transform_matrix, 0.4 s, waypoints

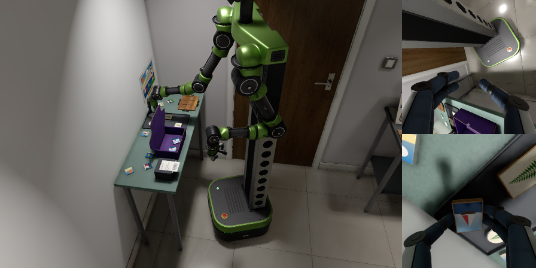R 578 -462 879, 7 8 -99, -57 82 3, 46, tips 0 -33 145, 12 31 147, -12 31 147. L 200 152 1022, -36 -49 -80, 54 59 -60, 36, tips 0 27 146, 12 -26 147, -12 -26 147. Base. Camera 438 1363 2364, -8 -72 -69, -99 16 -4
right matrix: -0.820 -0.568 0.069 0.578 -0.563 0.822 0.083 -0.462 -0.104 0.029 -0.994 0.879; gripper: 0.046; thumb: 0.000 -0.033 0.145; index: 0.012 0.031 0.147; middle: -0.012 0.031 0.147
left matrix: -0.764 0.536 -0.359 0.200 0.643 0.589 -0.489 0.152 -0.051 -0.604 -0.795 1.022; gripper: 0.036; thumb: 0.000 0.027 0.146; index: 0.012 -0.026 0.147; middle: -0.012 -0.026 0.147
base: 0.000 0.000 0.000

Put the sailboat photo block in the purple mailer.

right matrix: -0.959 -0.261 0.108 0.464 -0.257 0.965 0.052 -0.364 -0.117 0.023 -0.993 0.940; gripper: 0.031; thumb: 0.000 -0.018 0.142; index: 0.012 0.019 0.144; middle: -0.012 0.018 0.144
left matrix: -0.764 0.537 -0.358 0.199 0.643 0.589 -0.490 0.152 -0.052 -0.604 -0.795 1.022
